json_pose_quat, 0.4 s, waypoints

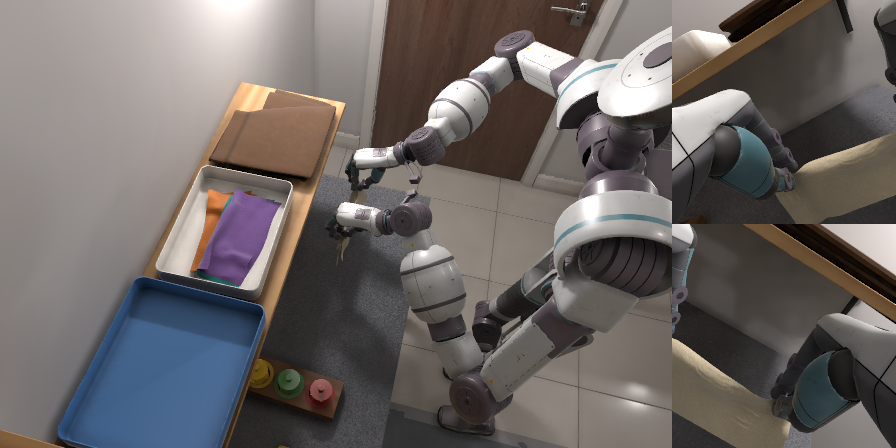R 564 -187 186, 29 7 -95, 96 -1 29, 0, tips 21 44 153, 30 59 154, 8 58 153. L 567 -10 188, 30 -8 -95, -95 0 -30, 0, tips 19 -47 154, 30 -62 155, 6 -64 154. Base. Camera 420 898 1522, 10 -57 -82, -97 -23 4
{"right": {"position": [0.564, -0.187, 0.186], "rotation": [0.078, 0.698, 0.700, 0.129], "gripper": 0.000, "thumb": [0.021, 0.044, 0.153], "index": [0.030, 0.059, 0.154], "middle": [0.008, 0.058, 0.153]}, "left": {"position": [0.567, -0.010, 0.188], "rotation": [0.082, -0.694, 0.702, -0.135], "gripper": 0.000, "thumb": [0.019, -0.047, 0.154], "index": [0.030, -0.062, 0.155], "middle": [0.006, -0.064, 0.154]}, "base": [0.000, 0.000, 0.000]}

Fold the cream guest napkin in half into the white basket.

{"right": {"position": [0.553, -0.170, 0.191], "rotation": [0.069, 0.699, 0.701, 0.120], "thumb": [0.024, 0.073, 0.141], "index": [0.029, 0.041, 0.145], "middle": [0.007, 0.051, 0.149]}, "left": {"position": [0.556, 0.007, 0.193], "rotation": [0.070, -0.696, 0.705, -0.120], "thumb": [0.026, -0.082, 0.139], "index": [0.028, -0.040, 0.144], "middle": [0.007, -0.055, 0.150]}}
